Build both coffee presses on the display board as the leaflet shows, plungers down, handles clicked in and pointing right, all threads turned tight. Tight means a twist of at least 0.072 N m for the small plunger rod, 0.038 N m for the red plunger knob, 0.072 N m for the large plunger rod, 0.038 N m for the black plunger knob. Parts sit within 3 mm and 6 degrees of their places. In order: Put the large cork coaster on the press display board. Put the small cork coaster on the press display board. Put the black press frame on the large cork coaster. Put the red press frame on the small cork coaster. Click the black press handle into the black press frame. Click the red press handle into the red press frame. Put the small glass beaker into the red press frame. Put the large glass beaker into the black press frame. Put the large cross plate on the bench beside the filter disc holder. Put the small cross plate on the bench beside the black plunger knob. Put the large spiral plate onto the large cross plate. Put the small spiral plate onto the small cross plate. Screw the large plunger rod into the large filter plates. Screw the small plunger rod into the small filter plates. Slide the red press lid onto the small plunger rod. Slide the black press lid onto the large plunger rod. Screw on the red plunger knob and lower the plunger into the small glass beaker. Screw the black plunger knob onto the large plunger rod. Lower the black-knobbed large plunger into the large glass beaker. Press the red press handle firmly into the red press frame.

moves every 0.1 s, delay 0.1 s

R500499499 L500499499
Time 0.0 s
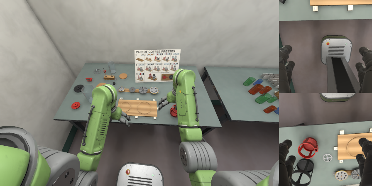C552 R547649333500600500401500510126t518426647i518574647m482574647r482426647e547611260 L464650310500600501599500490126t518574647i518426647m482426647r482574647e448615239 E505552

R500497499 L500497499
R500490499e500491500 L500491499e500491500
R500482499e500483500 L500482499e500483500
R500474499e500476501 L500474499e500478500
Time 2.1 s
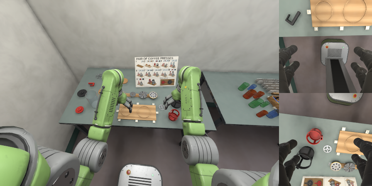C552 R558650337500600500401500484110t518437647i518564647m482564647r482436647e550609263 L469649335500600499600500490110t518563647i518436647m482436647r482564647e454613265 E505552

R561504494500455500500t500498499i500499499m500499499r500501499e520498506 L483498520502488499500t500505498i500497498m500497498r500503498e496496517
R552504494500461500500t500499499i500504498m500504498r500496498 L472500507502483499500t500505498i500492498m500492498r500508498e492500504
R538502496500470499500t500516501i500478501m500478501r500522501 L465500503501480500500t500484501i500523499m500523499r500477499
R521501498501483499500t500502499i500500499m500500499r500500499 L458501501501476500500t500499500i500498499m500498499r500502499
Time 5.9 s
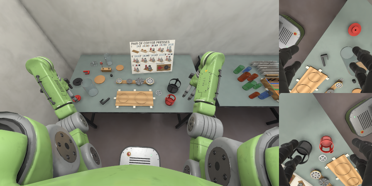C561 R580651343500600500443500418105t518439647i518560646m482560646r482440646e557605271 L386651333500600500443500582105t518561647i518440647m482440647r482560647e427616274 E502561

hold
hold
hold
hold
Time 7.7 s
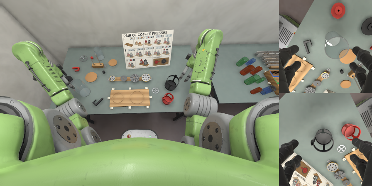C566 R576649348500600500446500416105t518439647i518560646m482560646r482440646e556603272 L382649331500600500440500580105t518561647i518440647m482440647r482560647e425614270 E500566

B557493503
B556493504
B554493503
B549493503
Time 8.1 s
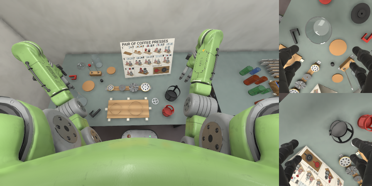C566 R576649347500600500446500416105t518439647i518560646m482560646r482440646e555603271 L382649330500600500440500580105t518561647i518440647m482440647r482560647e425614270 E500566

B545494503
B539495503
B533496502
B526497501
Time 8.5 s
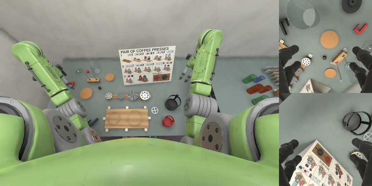C567 R576649347500600500446500416105t518439647i518560646m482560646r482440646e555603272 L382649330500600500440500580105t518561647i518440647m482440647r482560647e425614270 E500566

B519498501
B511499501
hold
hold
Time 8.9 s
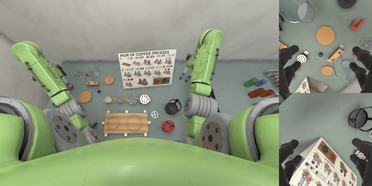C567 R576649346500600500446500416105t518439647i518560646m482560646r482440646e556603273 L382649329500600500440500580105t518561647i518440647m482440647r482560647e425614271 E500566

hold
hold
hold
hold
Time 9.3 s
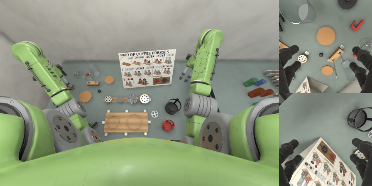C566 R576649348500600500446500416105t518439647i518560646m482560646r482440646e556603275 L382649331500600500440500580105t518561647i518440647m482440647r482560647e425614273 E500566

L500510503500505508500t500504500i500496500m500496500r500504500
Re500499500 L498522504501510516500t500505500i500495500m500495500r500505500e516528494
L498534506500515524500
L497539508499517529500
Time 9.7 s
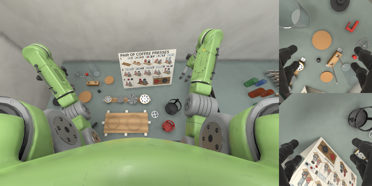C566 R576648347500600500446500416105t518439647i518560646m482560646r482440646e556602274 L381654332486599501448492585113t518565647i518436647m482436647r482564647e428619271 E500566

L498542509497518531500
L498541509496517531500
L499534507496514526500
L500527503496511520500
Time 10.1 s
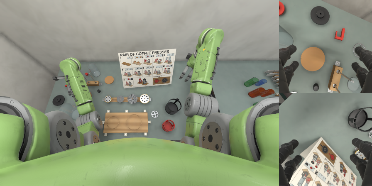C566 R576648347500600500446500416105t518439647i518560646m482560646r482440646e556602275 L379670336447585504476480595115t518566647i518435647m482435647r482565647e438633264 E500566

L503528498495510520500
L506533494493510524500
L510540490490511529500
L511542489489511531500
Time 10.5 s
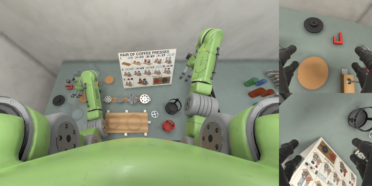C566 R576648347500600500446500416105t518439647i518560646m482560646r482440646e556602275 L379682336424565507496485599115t518566647i518435647m482435647r482565647e444638257 E500566

L511537490490510527500
L508527493492507520500
L504515496495503511500
L501505498
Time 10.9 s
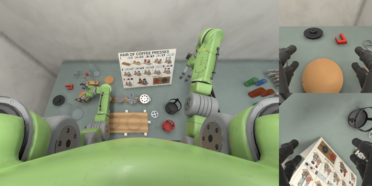C566 R576648347500600500446500416105t518439647i518560646m482560646r482440646e556602275 L383695332408537510510500599115t518566647i518435647m482435647r482565647e446641255 E500566

hold
hold
hold
hold
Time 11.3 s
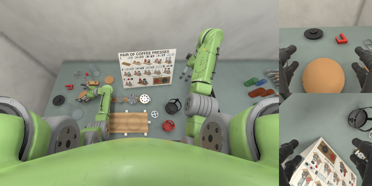C566 R576648347500600500446500416105t518439647i518560646m482560646r482440646e556602275 L383696332407536510510500599115t518566647i518435647m482435647r482565647e447641256 E500566

L500514497
L500528496
L500529496500501500500e499496515
L500520499e499495515
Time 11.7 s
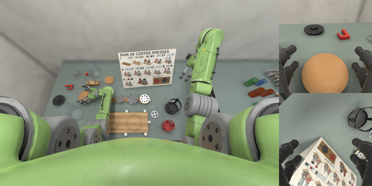C566 R576648347500600500446500416105t518439647i518560646m482560646r482440646e556602275 L383703332407536509510500599115t518566647i518435647m482435647r482565647e446641258 E500566

L500511499e499496509
Le500500504
hold
Lt500497500i500503500m500503500r500498500
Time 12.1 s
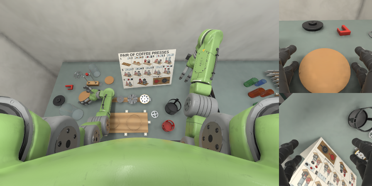C566 R576649347500600500446500416105t518439647i518560646m482560646r482440646e555602275 L383707332407535511511500599115t518566647i518435647m482435647r482565647e446641262 E500566

Lt500491500i500508500m500508500r500492500
Lt500488500i500512500m500512500r500488500
Li500512500m500513500r500488500
Lt500494500i500505500m500507501r500493501
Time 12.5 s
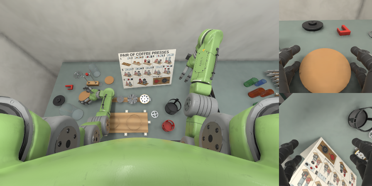C566 R576649347500600500446500416105t518439647i518560646m482560646r482440646e555602275 L383707332407535511511500599095t518556647i518444647m482440646r482560646e446641262 E500566

Lt500496500i500505500m500500501r500500501
Lt500496500
Lt500505500i500504500m500507501r500493501
Lt500502500i500508500m500513501r500487501
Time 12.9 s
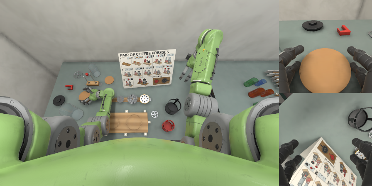C566 R576649347500600500446500416105t518439647i518560646m482560646r482440646e555602275 L383707332407536511511500599084t518550647i518450647m482440647r482560647e446641262 E500566

Lt500498500i500513500m500519501r500481501
hold
hold
hold
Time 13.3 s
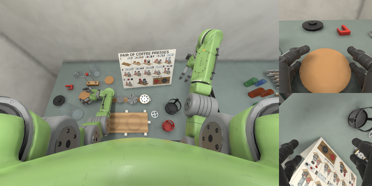C566 R576649347500600500446500416105t518439647i518560646m482560646r482440646e555602275 L383707332407536511511500599072t518550647i518462647m482441646r482559646e446641262 E500566

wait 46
L499500497
L499494497
L502488497501499499500
L515485492505494494500
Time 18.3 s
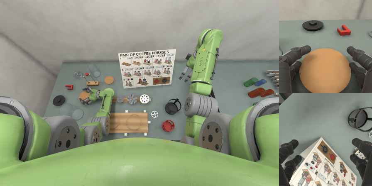C566 R576649347500600500446500416105t518439647i518560646m482560646r482440646e556602275 L383707331407536510511500599070t518550647i518463647m482442646r482559646e446641261 E500566

L530487484509489489500
L544488477513483485500
L552488473515478483500
L555489472514475481500
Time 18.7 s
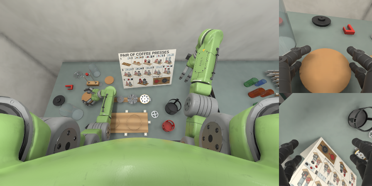C566 R576649347500600500446500416105t518439647i518560646m482560646r482440646e556602275 L393702326412547503497488599070t518550647i518463647m482442646r482559646e448641253 E500566

L553490473512473481500
L550491474508471482500
L547492476504470482500
L545493477500469483500
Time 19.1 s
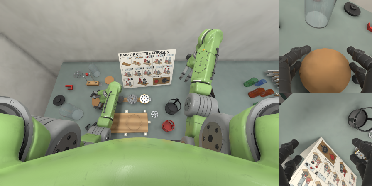C566 R576649347500600500446500416105t518439647i518560646m482560646r482440646e555602275 L415698314429569484458477588070t518549647i518464647m482442646r482559646e449640249 E500566

L545494477498469484500
L545495478495468485500
L545495478493468487500
L544496477490468489500
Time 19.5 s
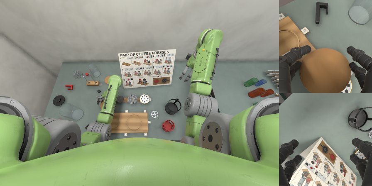C566 R576649347500600500446500416105t518439647i518560646m482560646r482440646e556602275 L435696304459581459422492562070t518549647i518464647m482442646r482559646e449635254 E500566

L544497476488468491500
L544500476486468493500
L545502476484469494500
L545505476482471496500
